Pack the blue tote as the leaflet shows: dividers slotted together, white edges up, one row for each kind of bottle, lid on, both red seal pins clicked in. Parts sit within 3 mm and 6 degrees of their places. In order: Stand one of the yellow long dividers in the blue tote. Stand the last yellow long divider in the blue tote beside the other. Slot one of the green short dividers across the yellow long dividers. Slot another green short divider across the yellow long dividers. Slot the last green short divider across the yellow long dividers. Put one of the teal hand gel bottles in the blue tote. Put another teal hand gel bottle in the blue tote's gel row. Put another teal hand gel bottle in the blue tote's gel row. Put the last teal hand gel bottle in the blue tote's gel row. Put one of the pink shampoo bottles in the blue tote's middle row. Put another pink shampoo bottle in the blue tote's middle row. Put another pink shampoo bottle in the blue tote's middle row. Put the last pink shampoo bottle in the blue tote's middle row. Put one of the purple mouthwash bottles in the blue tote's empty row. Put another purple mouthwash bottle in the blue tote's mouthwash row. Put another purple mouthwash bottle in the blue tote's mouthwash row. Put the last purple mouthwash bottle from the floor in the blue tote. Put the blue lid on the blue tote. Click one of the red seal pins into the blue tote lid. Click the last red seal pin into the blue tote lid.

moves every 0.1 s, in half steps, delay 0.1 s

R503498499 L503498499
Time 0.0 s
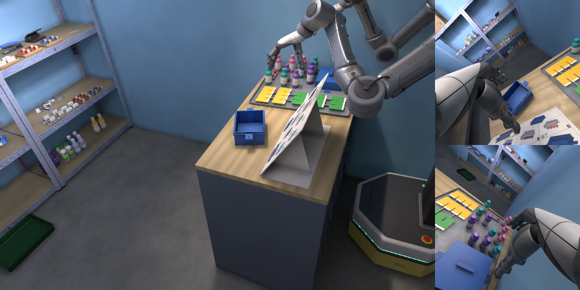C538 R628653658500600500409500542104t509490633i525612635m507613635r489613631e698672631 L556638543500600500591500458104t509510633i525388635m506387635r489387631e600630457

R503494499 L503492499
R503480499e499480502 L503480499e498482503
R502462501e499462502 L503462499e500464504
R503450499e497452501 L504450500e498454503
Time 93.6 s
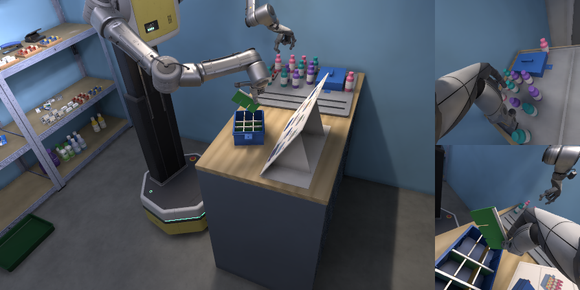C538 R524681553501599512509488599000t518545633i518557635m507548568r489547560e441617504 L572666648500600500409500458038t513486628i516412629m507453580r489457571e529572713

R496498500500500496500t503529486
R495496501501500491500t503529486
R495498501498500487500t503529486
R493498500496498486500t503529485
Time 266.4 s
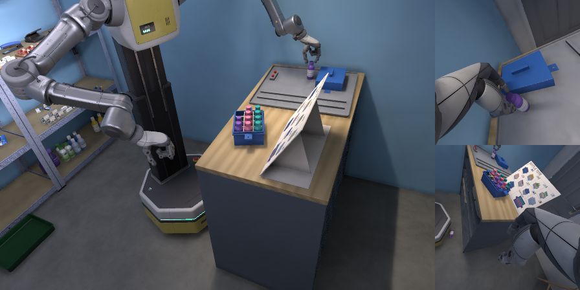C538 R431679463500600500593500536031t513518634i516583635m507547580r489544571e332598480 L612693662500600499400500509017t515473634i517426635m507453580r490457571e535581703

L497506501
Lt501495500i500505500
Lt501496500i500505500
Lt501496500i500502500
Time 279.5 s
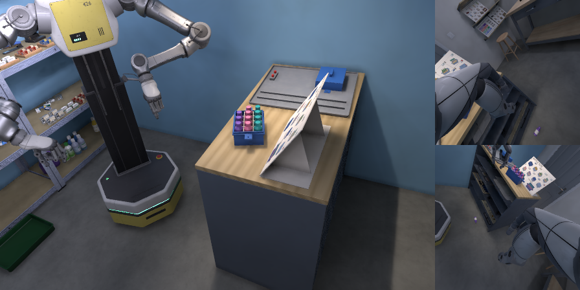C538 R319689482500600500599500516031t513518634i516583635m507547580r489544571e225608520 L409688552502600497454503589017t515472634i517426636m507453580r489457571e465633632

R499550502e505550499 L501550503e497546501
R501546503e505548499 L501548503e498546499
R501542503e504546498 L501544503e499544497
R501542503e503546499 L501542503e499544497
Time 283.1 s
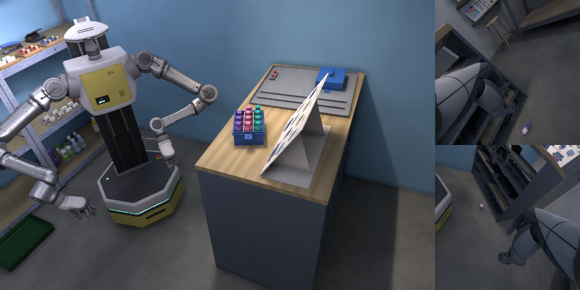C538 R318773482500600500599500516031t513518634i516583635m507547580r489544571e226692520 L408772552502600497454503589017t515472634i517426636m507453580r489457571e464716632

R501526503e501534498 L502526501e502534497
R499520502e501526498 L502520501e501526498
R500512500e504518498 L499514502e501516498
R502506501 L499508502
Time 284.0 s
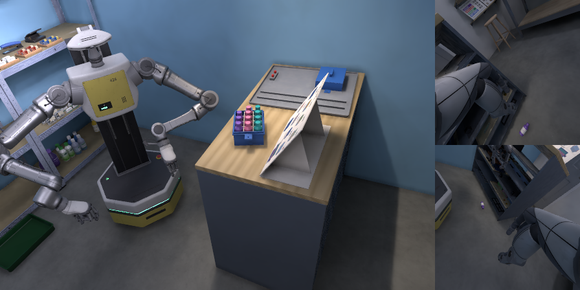C538 R318779482500600500599500516031t513518634i516583635m507547580r489544571e225698519 L408778552502600497454503589017t515472634i517426636m507453580r489457571e465722632

R501512503e503516499 L501512503e500514500
R499522502e501526498 L499522502e501526498
R499530502e501536498 L500530500e501534498
R500536500e503542499 L500538500e501538498
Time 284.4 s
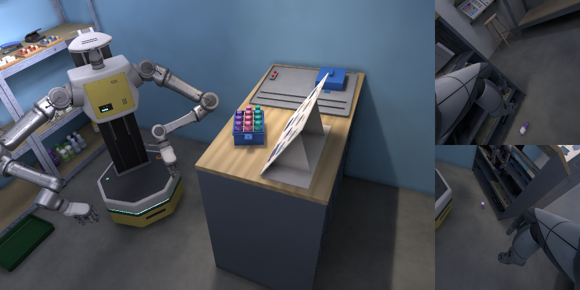C538 R318784482500600500599500516031t513518634i516583635m507547580r489544571e225702519 L408783552502600497454503589017t515472634i517426636m507453580r489457571e465727632

R502546501e504548500 L501548503e498544499
R501554503e505552499 L501554503e496550502
R499550502e504550500 L502550501e496548502
R499540502e503544499 L500540500e498542499
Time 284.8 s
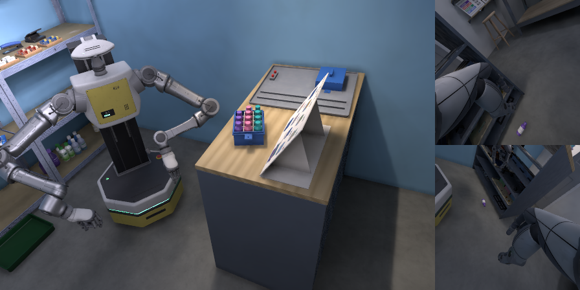C538 R318795482500600500599500516031t513518634i516583635m507547580r489544571e226713520 L409794552502600497454503588017t515472634i517426636m507453580r489457571e464737632

R500536500e503542499 L499536502e501538498
R500538500e503544499 L499540502e501540498
R499538502e503542499 L501540503e501540498
R501540503e503542499 L499540502e500542500
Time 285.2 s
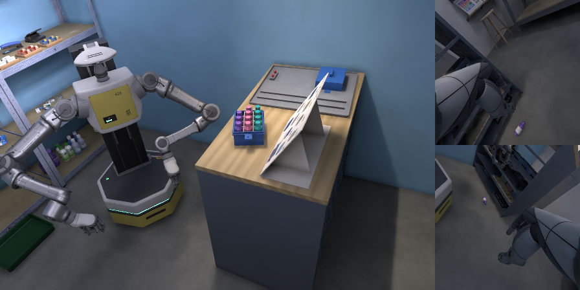C538 R318804482500600500599500516031t513518634i516583635m507547580r489544571e226721520 L408803552502600497454503588017t515472634i517426636m507453580r489457571e464746632

R501538503e503542499 L500538500e500540500
R500536500e503542499 L500538500e500540500
R500534500e501540498 L501536503e501538498
R501540503e503544499 L501540503e501542498
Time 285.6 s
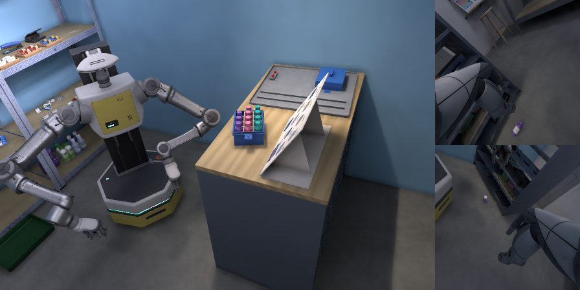C538 R318812482500600500599500516031t513518634i516583635m507547580r489544571e226730519 L408811552502600497454503589017t515472634i517426636m507453580r489457571e464754632

R501542503e503546499 L502542501e500544500
R500542500e503546499 L500544500e498544499
R500538500e503542499 L499540502e499542497
R499540502e503544499 L499540502e500542500
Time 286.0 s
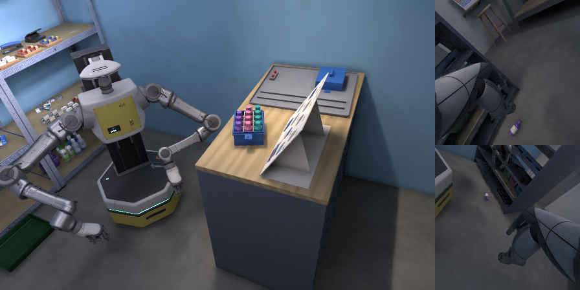C538 R318822482500600500599500516031t513518634i516583635m507547580r489544571e226739519 L408821552502600497454503588017t515472634i517426636m507453580r489457571e464764632

R499538502e503542499 L502538501e500540500
R502540501e503544499 L500540500e500540500
R502538501e503542499 L499538502e499540497
R499536502e501542498 L499538502e501540498
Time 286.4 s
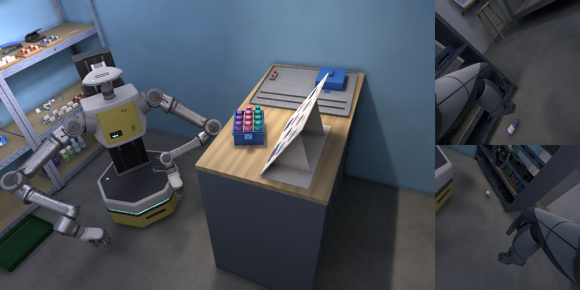C538 R318831482500600500599500516031t513518634i516583635m507547580r489544571e226748519 L408830552502600497454503589017t515472634i517426636m507453580r489457571e464773632

R499538502e500544500 L502540501e500542500
R500540500e503544499 L502540501e500542500
R502538501e503542499 L499538502e501540498
R499530502e501538498 L499532502e502538497
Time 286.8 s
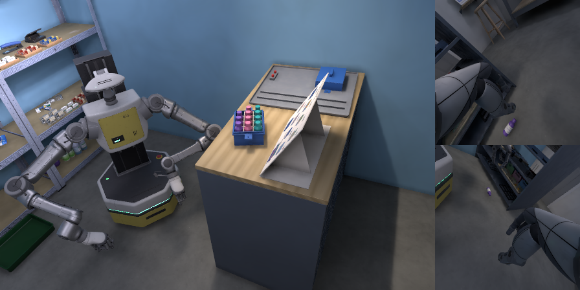C538 R318839482500600500599500516031t513518634i516583635m507547580r489544571e226757519 L408838552502600497454503589017t515472634i517426636m507453580r489457571e465781632

R499522502e498530499 L500522500e502530497
R500512500e501518498 L500512500e501518498
R502502501
hold
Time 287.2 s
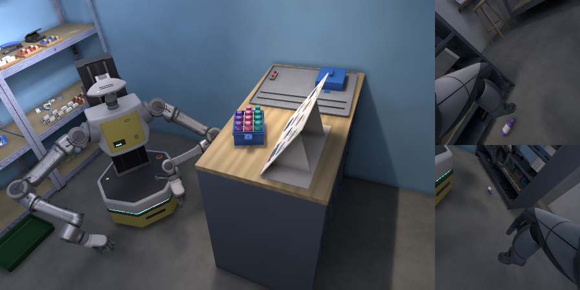C538 R318842482500600500599500516031t513518634i516583635m507547580r489544571e225761519 L408841552502600497454503588017t515472634i517426636m507453580r489457571e465786632

hold
hold
L515520502506496494500
L532542505510492487500
L544564507514488483500
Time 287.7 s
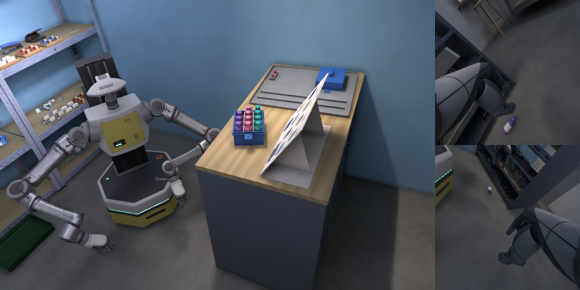C538 R318843482500600500599500516031t513518634i516583635m507547580r489544571e225761519 L412846552506600501451502587017t515472634i517426636m507453580r489457571e464787631

L553576508518484480500e484518484
L559584506520482477500e479520476
L563586506521482475500e475524474
L562586505520482477500e471530474
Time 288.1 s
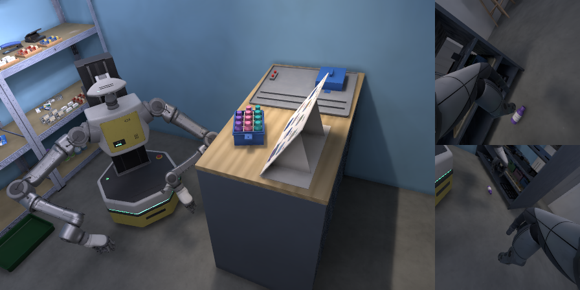C538 R318843482500600500599500516031t513518634i516583635m507547580r489544571e225761519 L425864554521596518441498580017t515472634i517426636m507453580r489457571e460791627

L561586507518482476500e468530472
L562586508519482474500
L563586506521482475500
L559586506520484477500
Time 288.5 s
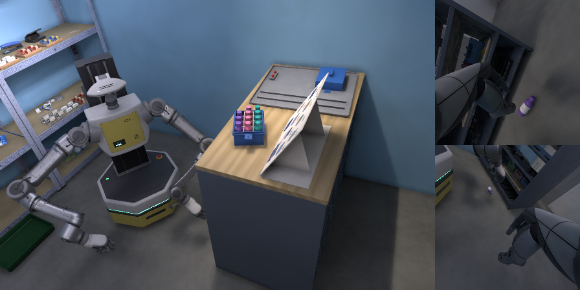C538 R318843482500600500599500516031t513518634i516583635m507547580r489544571e225761519 L439883557534587536430497571017t515472634i517426636m507453580r489457571e452798621

L554586506516486479500e445536464
L541582505512490484500e443534467
L529572503507492488500e444534473
L517568503504496493500
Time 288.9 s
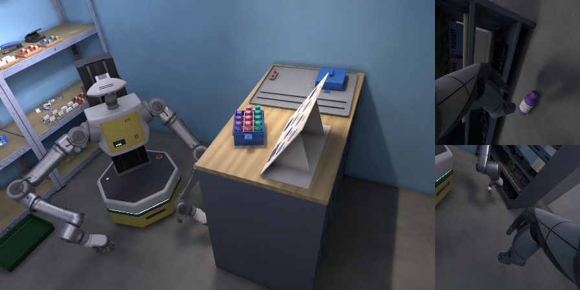C538 R318843482500600500599500516031t513518634i516583635m507547580r489544571e225761519 L449900558540578549423499564017t515472634i517426636m507453580r489456571e440806614

L511564502502498497500
L504554500
L500540500
L498522499
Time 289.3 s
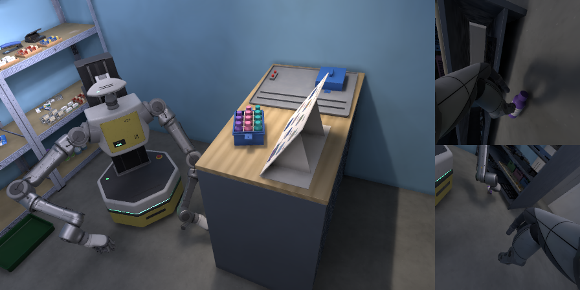C538 R318843482500600500599500516031t513518634i516583635m507547580r489544571e225761519 L450911558541576551422500563017t515472634i517426636m507453580r489456571e430812611

L498508499
hold
hold
hold
hold
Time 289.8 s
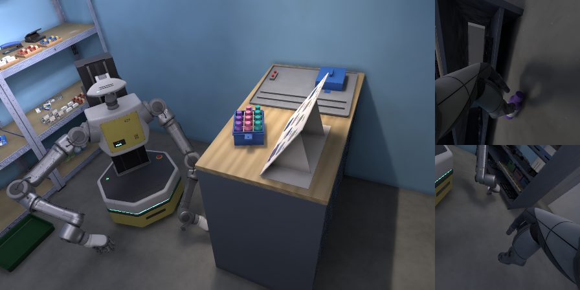C538 R318843482500600500599500516031t513518634i516583635m507547580r489544571e225761519 L450913558541577550423500563017t515472634i517426636m507453580r489456571e429812611

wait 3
L498500499502500497500
L497502498506500494500
L495502497507500495500
L494502499505500496500
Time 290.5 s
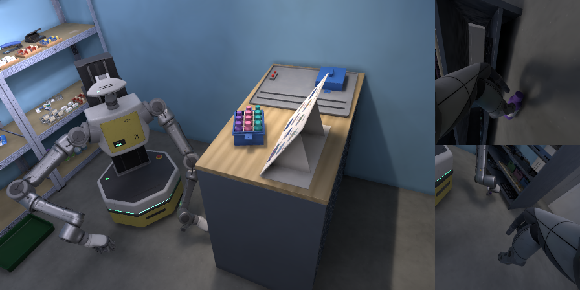C538 R318843482500600500599500516031t513518634i516583635m507547580r489544571e225761519 L450913558543574552423500563017t515472634i517426636m507453580r489456571e425813609

L497508501505500496500
L497514501505500496500
L498522499
L498526499i500503500
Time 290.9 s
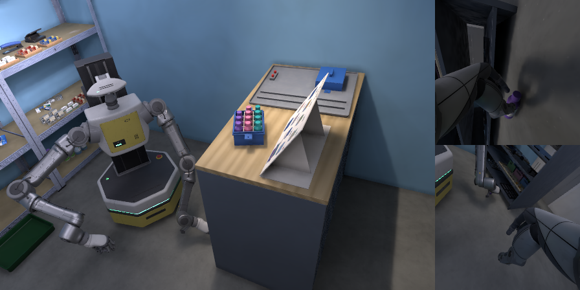C538 R318843482500600500599500516031t513518634i516583635m507547580r489544571e225761519 L449915558545571555423500563017t515472634i517426636m507453580r489456571e417816607

L498518499t501496501i500506500
L500508500
Lt501496500i500506499
L499500502t501495500i500506500
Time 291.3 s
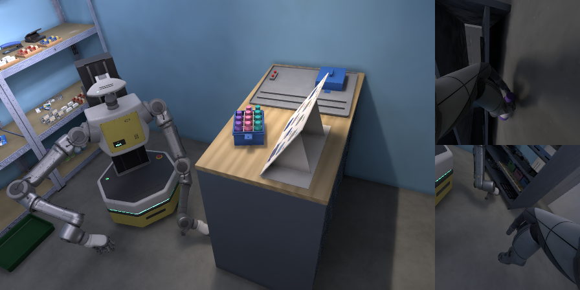C538 R318843482500600500599500516031t513518634i516583635m507547580r489544571e225761519 L449919558545571555422500563011t515469635i517431636m507453580r489456571e413817606

Lt500498499i500502499
Lt501488497i502511497m500500499r500500499
Lt502478493i504521492m500500496r500500497
L500496500t503471489i505527488
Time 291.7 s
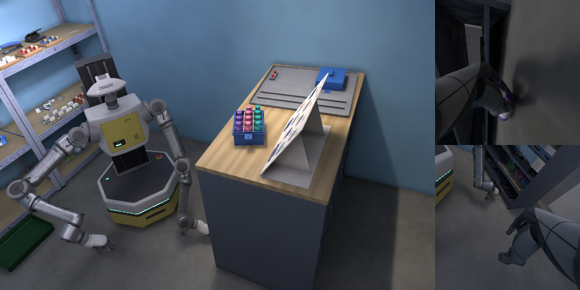C538 R318843482500600500599500516031t513518634i516583635m507547580r489544571e225761519 L449919558545571555423500563009t516467634i517433635m507453580r489456571e413817607

L500480500t503472489m500500497r500500497
L500460500t503472489i504527488m500500497r500500497
L500448500497498501500t503472489m500500497r500500497e567474508
L498442496495498501500t503472489m500500497r500499497e565470507
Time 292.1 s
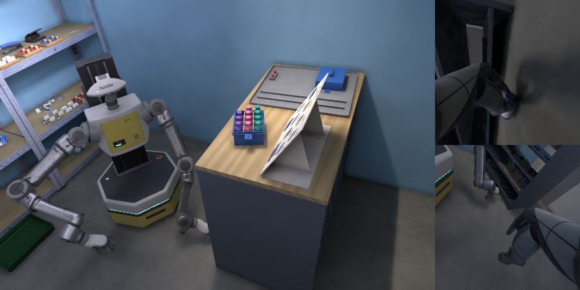C538 R318843482500600500599500516031t513518634i516583635m507547580r489544571e225761519 L449914558545571554423500563007t516466634i520434635m507453575r489456566e423814609

L490432490486494504500t503473489m500500497r500499497
L483424486477490508500t503473490i500528488m500500497r500499497
L480416482472486509500t504473490m500500497r500499497
L480414479469486510500t504473489m500500497e553474524
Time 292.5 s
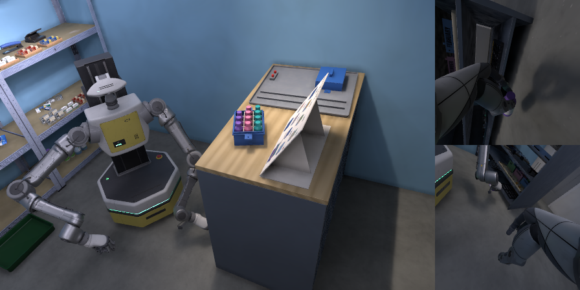C538 R318843482500600500599500516031t513518634i516583635m507547580r489544571e225761519 L446900555539580546420505559007t516466634i518434635m507453571r489455563e437807614

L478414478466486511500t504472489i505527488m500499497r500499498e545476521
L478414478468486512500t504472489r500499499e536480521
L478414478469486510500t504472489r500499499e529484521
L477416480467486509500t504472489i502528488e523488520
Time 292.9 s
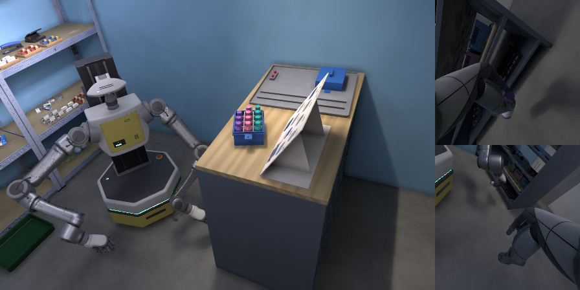C538 R318843482500600500599500516031t513518634i516583635m507547580r489544571e225761519 L440882550528592528414512549007t516466634i521434636m507452568r489454560e446803619

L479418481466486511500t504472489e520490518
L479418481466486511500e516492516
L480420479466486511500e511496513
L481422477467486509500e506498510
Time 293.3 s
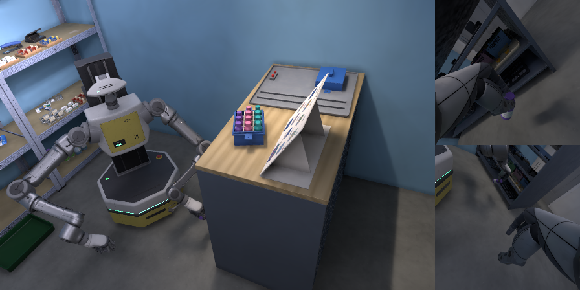C538 R318843482500600500599500516031t513518634i516583635m507547580r489544571e225761519 L435865544519598506408515536007t516466634i517434635m507452568r489454560e450801623

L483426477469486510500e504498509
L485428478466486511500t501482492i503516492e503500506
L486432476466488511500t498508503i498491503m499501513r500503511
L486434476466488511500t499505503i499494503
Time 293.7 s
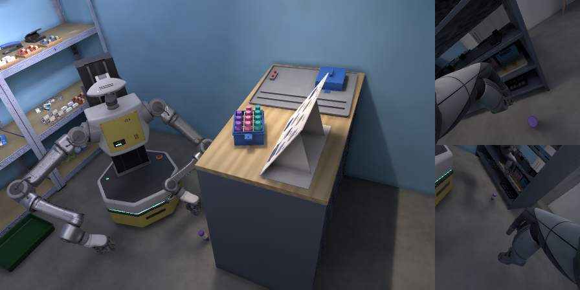C538 R318843482500600500599500516031t513518634i516583635m507547580r489544571e225761519 L431849538512598483404515523000t518456631i519445632m507452568r489454560e451801625

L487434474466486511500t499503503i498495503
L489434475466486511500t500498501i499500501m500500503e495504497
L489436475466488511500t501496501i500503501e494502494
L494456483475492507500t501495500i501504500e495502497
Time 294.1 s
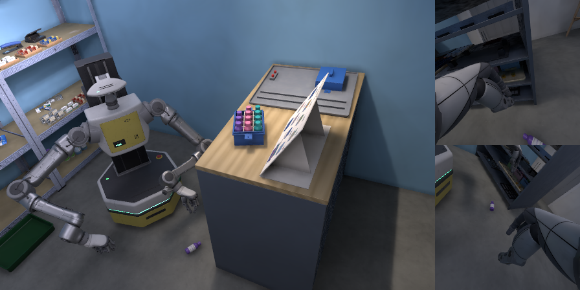C538 R318843482500600500599500516031t513518634i516583635m507547580r489544571e225761519 L428835532506592460401511510000t517459634i517439635m506453580r489457571e450802625

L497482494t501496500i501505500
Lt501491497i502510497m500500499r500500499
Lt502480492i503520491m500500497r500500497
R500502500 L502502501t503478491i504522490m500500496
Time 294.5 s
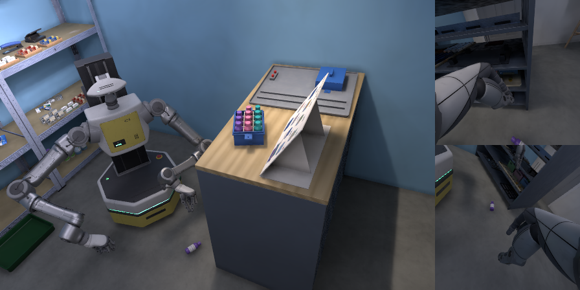C538 R318843482500600500599500516031t513518634i516583635m507547580r489544571e225761519 L427831530506588454401510507000t518455634i519443636m506453580r489457571e450802625

R500512500e503518499 L502514501t501487496i500513495r500500497e500516500
R501528503e501534498 L499530502t501497499i497503499m500500497r500500497e500534500
R501544503e503546499 L499544502m500500497r500500497e498544499
R500552500e504550500 L500552500t501497498i501503499m500500497r500499497e496546502
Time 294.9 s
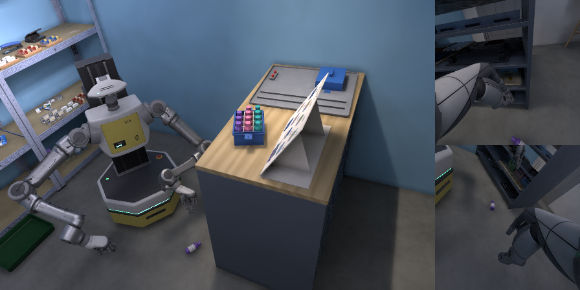C538 R318848482500600500599500516031t513518634i516583635m507547580r489544571e226767519 L427836530506589454401510507000t518455635i518443636m507453575r489456566e449808625

R500546500e503548499 L500548500m500500497e498544503
R500540500e503544499 L499540502m500499499e500542500
R499536502e501542498 L501536503r500500501e501540498
R499538502e501542498 L502540501m500500501e500542500
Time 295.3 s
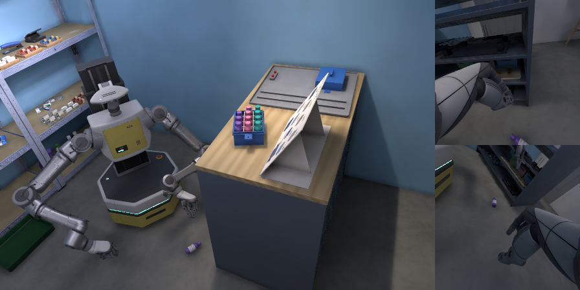C538 R318858482500600500599500516031t513518634i516583635m507547580r489544571e226777519 L427846530506589454401510507000t518456634i518443636m507453573r489455564e449818626

R500536500e501542498 L500538500t501497499e500542500
R500528500e500538500 L500528500e502538497
L500512500e502522497
hold
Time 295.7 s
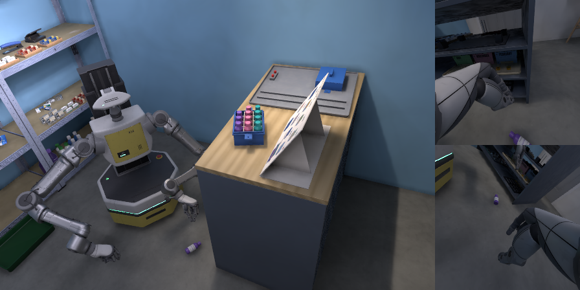C538 R318865482500600500599500516031t513518634i516583635m507547580r489544571e225784519 L428853530506588454401510507000t517456634i518443636m507453573r489456565e450825625

hold
hold
hold
L496512502499508502500
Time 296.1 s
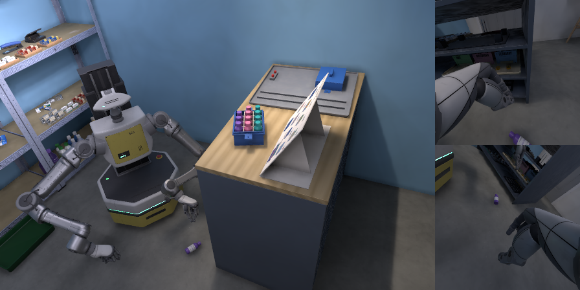C538 R318865482500600500599500516031t513518634i516583635m507547580r489544571e225783519 L428853530506588454401510507000t517456634i518443636m507453573r489456565e449825625

L495528501501518503500t500503500i500496501m500500502r500500501
L493544500500528504500t497516500i498483501m500500504r500501504
L488554500499536506500t496525500i498476500m500500506r500501506e527488541
L488558500499540506500t496523500i498477500m500500502e529484542
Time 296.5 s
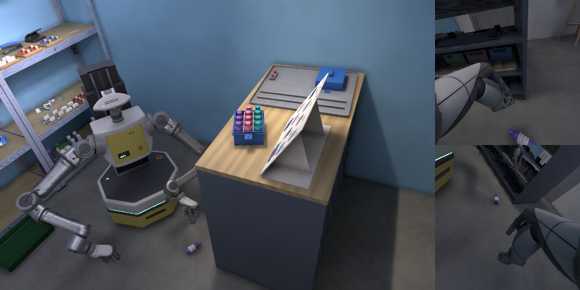C538 R318865482500600500599500516031t513518634i516583635m507547580r489544571e225783519 L426861530497589454403508522005t516464634i518434637m507453576r489456568e453824632

L488558500499540506500i499486499m500500502e524484539
L488558500499540506500t499504500m500500502e520486534
L488558500499540506500m500500502e518486529
L490558501499540506500i500501500e515488522
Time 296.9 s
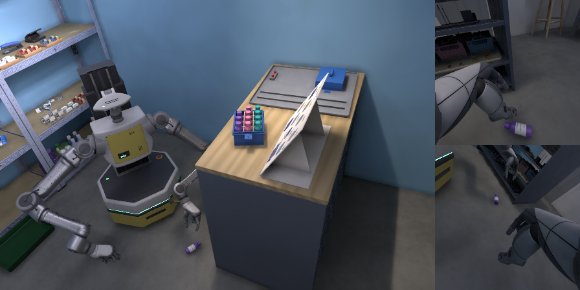C538 R318865482500600500599500516031t513518634i516583635m507547580r489544571e225783519 L422874529480588457413504549032t513482634i516416636m507453580r489457571e457821638

L488558500499538506500i500501500e511490518
L488560500499538506500e506494510
L488560497499538506500e502498504
L489566498499532506500t500499500i500501500e494510499
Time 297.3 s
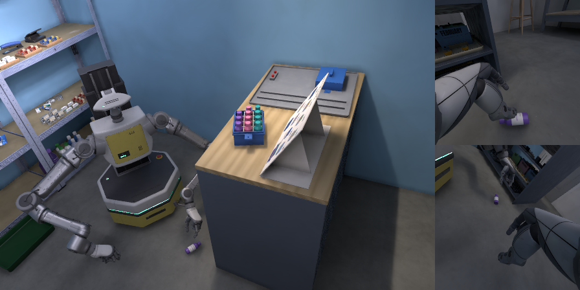C538 R318865482500600500599500516031t513518634i516583635m507547580r489544571e225783519 L419887529466587465430501571031t513482634i516416636m507453580r489457571e459820640

L494570499499524506500e481520496
L496570500500516504500e471530497
L497566501499510502500e466536499
L497558501e468536500
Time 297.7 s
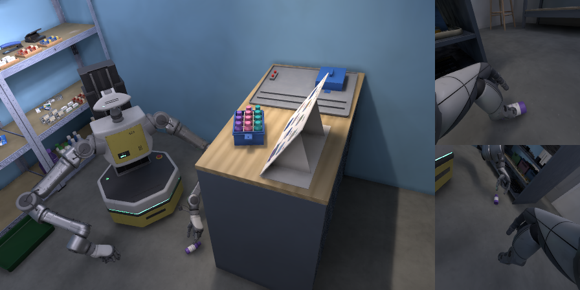C538 R318865482500600500599500516031t513518634i516583635m507547580r489544571e225783519 L417902529458586471443499582030t513481634i516417636m507453580r489457571e454825640

L500544500
L502524501
hold
hold
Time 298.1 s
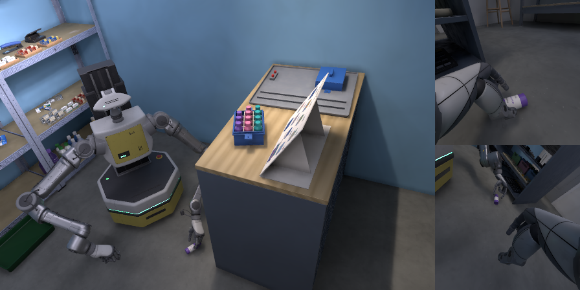C538 R318865482500600500599500516031t513518634i516583635m507547580r489544571e225783519 L417910529457586471444500583030t513481634i516417636m507453580r489457571e450829640

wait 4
L501498498
hold
hold
hold
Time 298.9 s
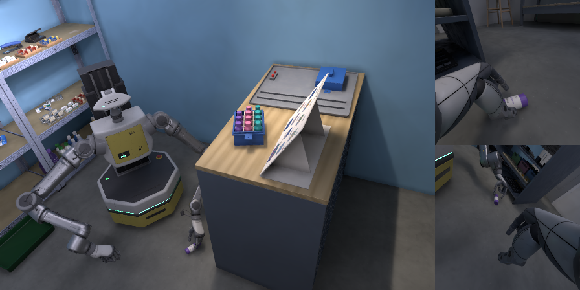C538 R318865482500600500599500516031t513518634i516583635m507547580r489544571e225783519 L417910529458586471443500582030t513481634i516417636m507453580r489457571e450829640

L502508504
L503518506501500498500
L502526504
L502528501
